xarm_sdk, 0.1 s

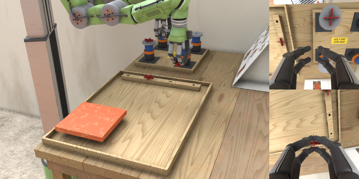R 565 -475 987, 1 1 -100, 58 82 1, 0, tips 19 -7 145, 18 6 145, -18 6 146, -18 -7 146. L 528 -135 987, 0 0 -100, 47 88 0, 17, tips 19 17 147, 18 -16 146, -18 -17 146, -18 16 147. Base. Camera 390 -1742 1515, -1 89 -46, 100 -1 -5
right.set_servo_cartesian([564.6, -475.1, 986.8, 179.5, 0.0, 144.9])
right.set_gripper_position(0)
right.move_thumb(18.7, -7.4, 145.5)
right.move_index(18.4, 6.0, 145.5)
right.move_middle(-18.4, 6.5, 146.4)
right.move_ring(-18.4, -6.8, 146.3)
left.set_servo_cartesian([528.5, -134.9, 987.2, 179.9, -0.2, 152.0])
left.set_gripper_position(115)
left.move_thumb(18.9, 16.6, 146.7)
left.move_index(18.4, -16.4, 146.4)
left.move_middle(-18.4, -16.5, 146.3)
left.move_ring(-18.4, 16.5, 146.5)
base.move(0.0, 0.0, 0.0)

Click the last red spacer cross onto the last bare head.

right.set_servo_cartesian([541.1, -493.1, 987.4, 179.8, 0.0, 142.2])
right.move_thumb(18.7, -0.5, 142.3)
right.move_index(18.4, -3.9, 140.4)
right.move_middle(-18.4, -6.1, 140.3)
right.move_ring(-18.4, 6.0, 140.1)
left.set_servo_cartesian([499.4, -182.5, 987.4, 180.1, -0.1, 156.7])
left.set_gripper_position(114)
left.move_thumb(19.0, 16.3, 145.9)
left.move_index(18.4, -16.3, 146.4)
left.move_middle(-18.4, -16.8, 146.1)
left.move_ring(-18.4, 17.0, 146.2)
base.move(0.0, 0.1, 0.0)
